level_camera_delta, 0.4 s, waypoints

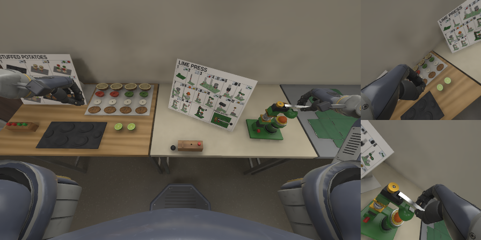R 533 460 357, 7 98 21, 7 -21 98, 7, tips 15 36 124, 24 58 125, 6 57 125, -10 42 56, -22 41 51. L -358 365 298, 0 100 0, -17 0 -99, 0, tips 16 -49 121, 21 -54 126, 6 -47 124, -10 -43 56, -22 -42 51. Base. Head 0 58. Camera 699, 0 85 53, 100 0 0

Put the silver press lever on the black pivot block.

R500501501490501502493t502520492i498489496m500491496r500500501l500500500 L500500500500500500500t504474485i499518492m498513492r500500500l500500500 B500500500
